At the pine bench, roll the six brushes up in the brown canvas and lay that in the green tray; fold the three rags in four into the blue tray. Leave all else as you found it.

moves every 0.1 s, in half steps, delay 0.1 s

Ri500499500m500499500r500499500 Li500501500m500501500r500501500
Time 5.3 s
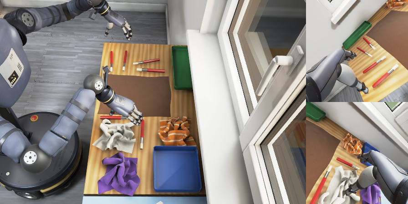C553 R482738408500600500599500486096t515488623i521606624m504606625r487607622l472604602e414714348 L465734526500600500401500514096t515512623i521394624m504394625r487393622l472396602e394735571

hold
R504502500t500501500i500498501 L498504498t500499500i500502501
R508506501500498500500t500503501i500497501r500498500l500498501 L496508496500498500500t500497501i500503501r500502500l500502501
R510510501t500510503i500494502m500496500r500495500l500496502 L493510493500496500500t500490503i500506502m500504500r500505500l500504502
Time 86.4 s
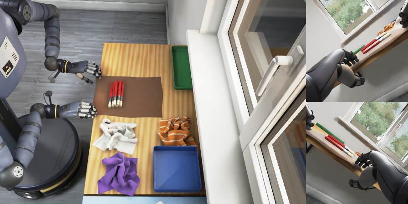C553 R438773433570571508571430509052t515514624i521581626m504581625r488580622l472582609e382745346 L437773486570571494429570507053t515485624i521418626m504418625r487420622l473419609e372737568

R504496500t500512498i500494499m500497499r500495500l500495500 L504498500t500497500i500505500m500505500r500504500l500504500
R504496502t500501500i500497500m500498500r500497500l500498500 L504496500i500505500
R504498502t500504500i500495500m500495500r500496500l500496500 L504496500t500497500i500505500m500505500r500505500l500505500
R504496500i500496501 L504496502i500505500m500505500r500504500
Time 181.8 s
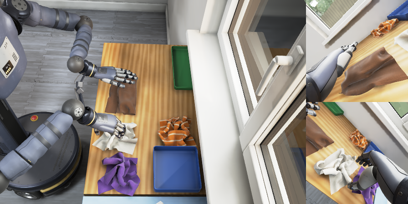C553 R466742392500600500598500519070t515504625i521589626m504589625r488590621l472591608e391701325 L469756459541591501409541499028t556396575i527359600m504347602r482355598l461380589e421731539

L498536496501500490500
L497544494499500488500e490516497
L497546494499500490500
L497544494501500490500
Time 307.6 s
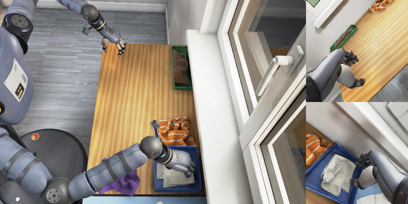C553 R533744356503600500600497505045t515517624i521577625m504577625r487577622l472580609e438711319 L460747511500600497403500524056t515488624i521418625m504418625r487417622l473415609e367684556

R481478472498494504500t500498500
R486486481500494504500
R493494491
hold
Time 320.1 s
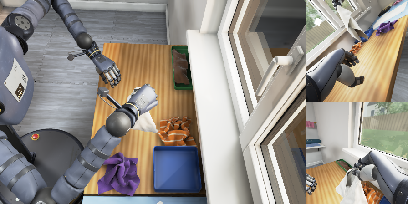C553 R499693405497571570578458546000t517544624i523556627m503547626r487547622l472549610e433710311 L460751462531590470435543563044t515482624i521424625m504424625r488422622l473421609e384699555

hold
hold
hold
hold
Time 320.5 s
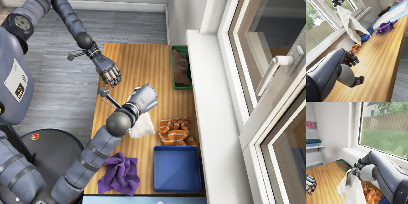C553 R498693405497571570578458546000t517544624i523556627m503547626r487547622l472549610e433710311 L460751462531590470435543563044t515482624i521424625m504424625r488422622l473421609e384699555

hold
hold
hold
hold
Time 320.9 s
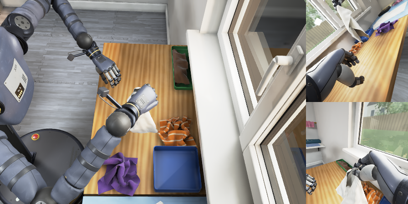C553 R499693405497571570578458546000t517544624i523556627m503547626r487547622l472549610e433710311 L460751462531590470435543563044t515482624i521424625m504424625r488422622l473421609e384699555

hold
hold
hold
hold
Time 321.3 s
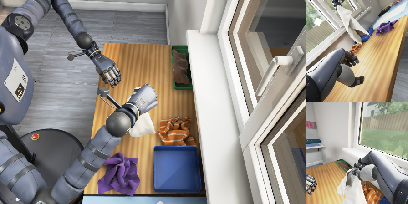C553 R499693405497571570578458546000t517544624i523556627m503547626r487547622l472549610e433710311 L460751462531590470435543563044t515482624i521424625m504424625r488422622l473421609e384699555

hold
hold
hold
hold
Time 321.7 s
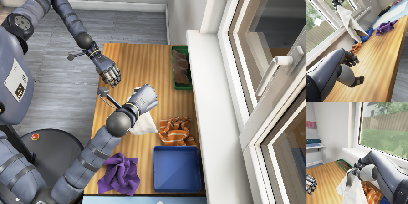C553 R499693405497571570578458546000t517544624i523556627m503547626r487547622l472549610e433710311 L460751462531590470435543563044t515482624i521424625m504424625r488422622l473421609e384699555

hold
hold
hold
hold
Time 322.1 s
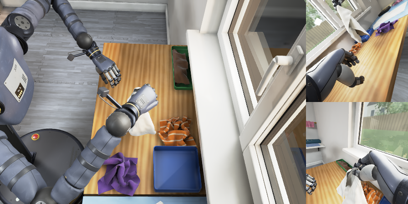C553 R499693405497571570578458546000t517544624i523556627m503547626r487547622l472549610e433710311 L460751462531590470435543563044t515482624i521424625m504424625r488422622l473421609e384699555

hold
hold
hold
hold
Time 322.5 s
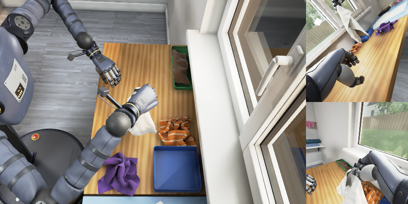C553 R499693405497571570578458546000t517544624i523556627m503547626r487547622l472549610e433710311 L460751462531590470435543563044t515482624i521424625m504424625r488422622l473421609e384699555

hold
hold
hold
hold
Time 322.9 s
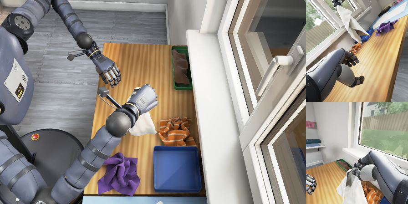C553 R499693405497571570578458546000t517544624i523556627m503547626r487547622l472549610e433710311 L460751462531590470435543563044t515482624i521424625m504424625r488422622l473421609e384699555

hold
hold
R501504508500496498500
R504510518497492494500
R508518533495488490500
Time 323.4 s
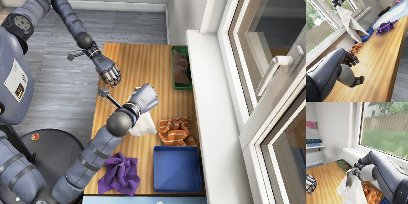C553 R499694406496572570576457548000t517544624i523556627m503547626r487547622l472549610e433710312 L460751462531590470435543563044t515482624i521424625m504424625r488422622l473421609e384699555

R511526547493486487500
R510532551494484483500
R503536548494482481500
R490544533496484482500
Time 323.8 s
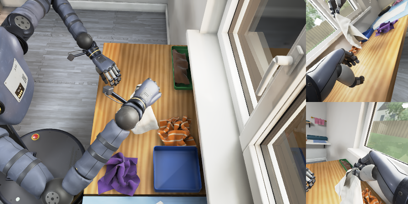C553 R501700416497575566565452559000t517544624i523556627m503547626r487547622l472549610e437713319 L460751462531590470435543563044t515482624i521424625m504424625r488422622l473421609e384699555

R478552519498486482500e488530501
R466560504498488482500
R459564494498490484500
R455564491500490486500
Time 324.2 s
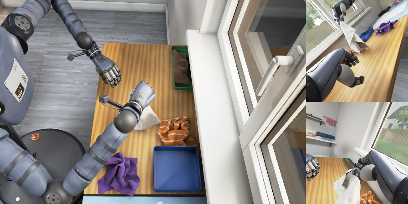C553 R495712419500577563552445566000t517544624i523556627m503547626r487547622l472549610e435720320 L460751462531590470435543563044t515482624i521424625m504424625r488422622l473421609e384699555

R453562489502492486500
R450560485502496486500
R448558482501498488500
R448558482501498488500
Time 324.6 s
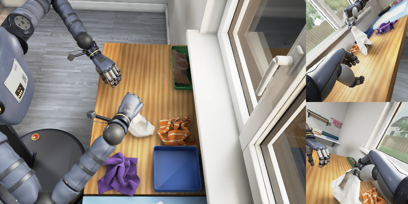C553 R485726417506576564542440567000t517544624i523556627m503547626r487547622l472549610e425730315 L460751462531590470435543563044t515482624i521424625m504424625r488422622l473421609e384699555

R448558482503498488500
R448556482503498488500
R448554482503500488500
R448552482503502490500
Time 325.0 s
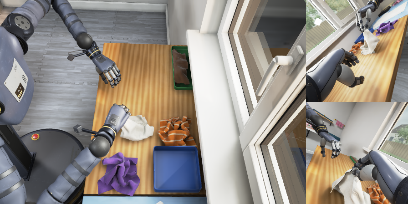C553 R474738412513574566536435567000t517544624i523556627m503547626r487547622l472549610e411736308 L460751462531590470435543563044t515482624i521424625m504424625r488422622l473421609e384699555

R450550481501504490500e437508473
R450546481501504492500e439502473
R450544483501506492500
R450544483499506492500
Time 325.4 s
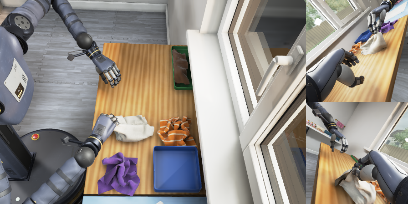C553 R462749408521572566533431565000t517544624i523556627m503547626r487547622l472549610e396739302 L460751462531590470435543563044t515482624i521424625m504424625r488422622l473421609e384698555

R450542483499506492500
R454536485499506494500
R458532486499506494500
R462528486499504494500
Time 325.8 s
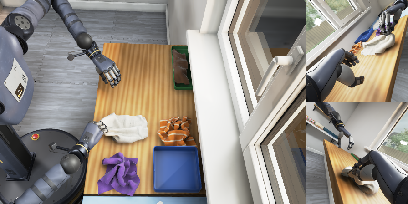C553 R452757405528571565532430563000t517544624i523556627m503546626r487547622l472549610e383740298 L460751462531590470435543563044t515482624i521424625m504424625r488422622l473421609e384698555

R466524488498504496500
R477516492
R487510495
R494504499500500500500
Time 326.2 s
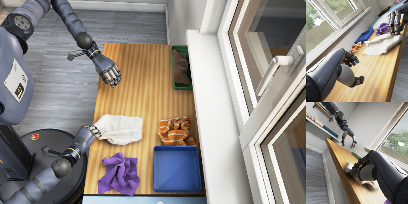C553 R446762402532571563532429563000t517544624i523556627m503546625r487547622l472549610e373740297 L460751462531590470435543563044t515482624i521424625m504424625r488422622l473421609e384698555

hold
R500500500
hold
R500498500
R498490502498498502500
R498476502496494504500
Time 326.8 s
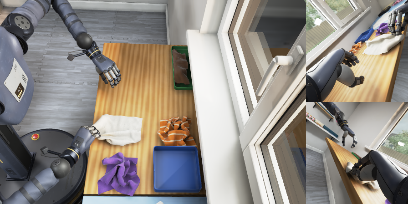C553 R446762402532571563532429563000t517544624i523556627m503546625r487547622l472549610e372740297 L460751462531590470435543563044t515482624i521424625m504424625r488422622l473421609e384698555

R498458504495490507500
R497440508493486509500
R495428511491482511500
R493424511487480513500
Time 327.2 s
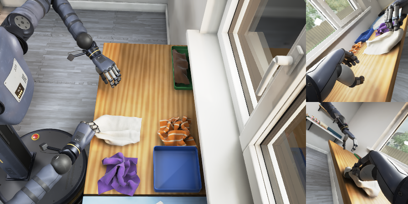C553 R445753403524575562530433568000t517544624i523556627m503546625r487547622l472549610e382732292 L460751462531590470435543563044t515482624i521424625m504424625r488422622l473421609e384698555

R489422513486480516500
R488422515483482514500
R488424517481482514500
R488424517479482514500
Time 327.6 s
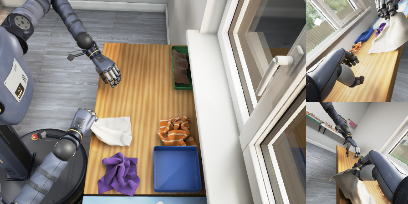C553 R442737406507583556526445579000t517544624i523556627m503546625r487547622l472549610e395727293 L460751462531590471435543563044t515482624i521424625m504424625r488422622l473421609e384699555

R486424518481482512500e590470530
R484426518483484510500
R482426516489490507500
R478426517494494503500
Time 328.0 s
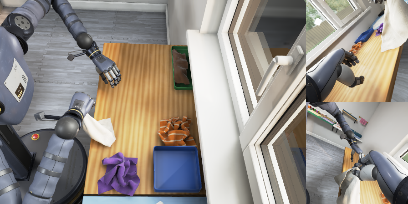C553 R439721409493590543520459589000t517544624i523556627m503546625r487547622l472549610e414721299 L460751462531590470435543563044t515482624i521424625m504424625r488422622l473421609e384699555

R475432515
R477440513
R483460510500500502500
R489480507
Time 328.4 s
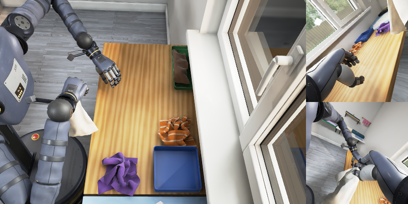C553 R434706412491591540518462591000t517544624i523556627m503546625r487547622l472549610e425714304 L460751462531590470435543563044t515482624i521424625m504424625r488422622l473421609e384699555

R494498503500500500500
R498508500
R500510500
R502506500
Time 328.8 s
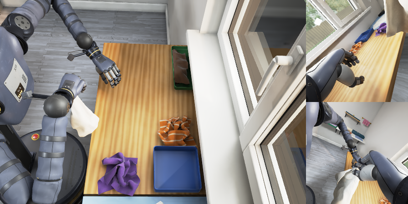C553 R432704413490591540518463591000t517544624i523556627m503546625r487547622l472549610e426713305 L460751462531590470435543563044t515482624i521424625m504424625r488422622l473421609e384699555

R500504500
R500502500
hold
hold
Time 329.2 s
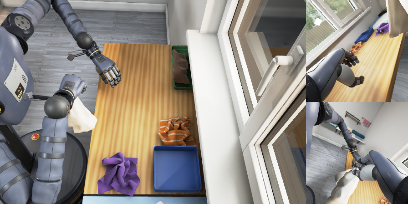C553 R432705413490591540518462591000t517544624i523556627m503546625r487547622l472549610e426713305 L460751462531590470435543563044t515482624i521424625m504424625r488422622l473421609e384699555

hold
hold
hold
hold
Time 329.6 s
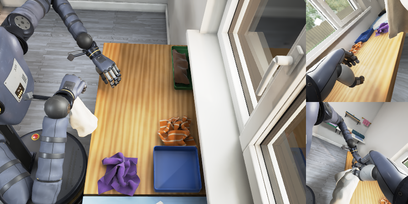C553 R432705413490591540518462591000t517544624i523556627m503546625r487547622l472549610e426713305 L460751462531590470435543563044t515482624i521424625m504424625r488422622l473421609e384699555

hold
hold
hold
hold
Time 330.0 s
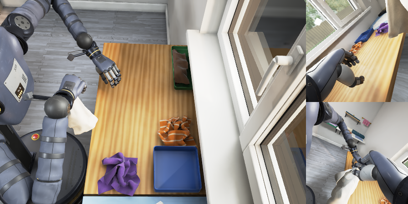C553 R432705413490591540518462591000t517544624i523556627m503546625r487547622l472549610e426713305 L460751462531590470435543563044t515482624i521424625m504424625r488422622l473421609e384699555

hold
hold
hold
hold
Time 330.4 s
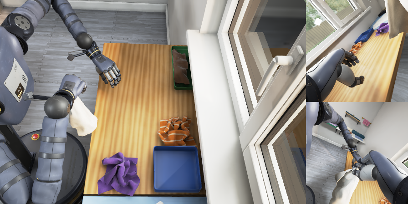C553 R432705413490591540518462591000t517544624i523556627m503546625r487547622l472549610e426713305 L460751462531590470435543563044t515482624i521424625m504424625r488422622l473421609e384699555

hold
hold
hold
hold
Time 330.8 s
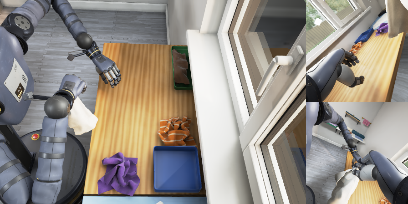C553 R432705413490591540518462591000t517544624i523556627m503546625r487547622l472549610e426713305 L460751462531590470435543563044t515482624i521424625m504424625r488422622l473421609e384699555

hold
hold
hold
hold
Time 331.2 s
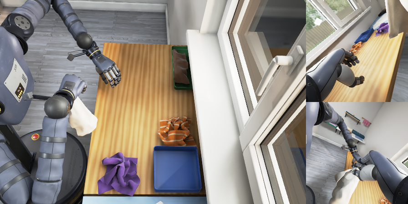C553 R432705413490591540518462591000t517544624i523556627m503546625r487547622l472549610e426713305 L460751462531590470435543563044t515482624i521424625m504424625r488422622l473421609e384699555

hold
hold
hold
hold
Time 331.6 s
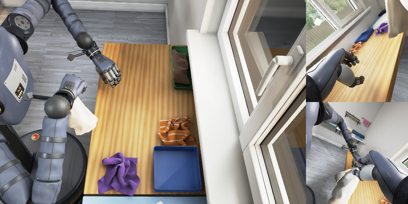C553 R432705413490591540518462591000t517544624i523556627m503546625r487547622l472549610e426713305 L460751462531590470435543563044t515482624i521424625m504424625r488422622l473421609e384699555

hold
hold
hold
hold
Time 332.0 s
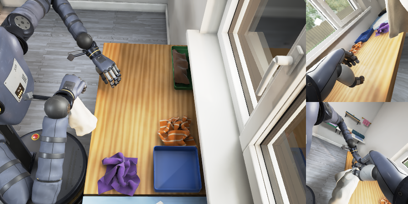C553 R432705413490591540518462591000t517544624i523556627m503546625r487547622l472549610e426713305 L460751462531590470435543563044t515482624i521424625m504424625r488422622l473421609e384699555

hold
hold
hold
hold
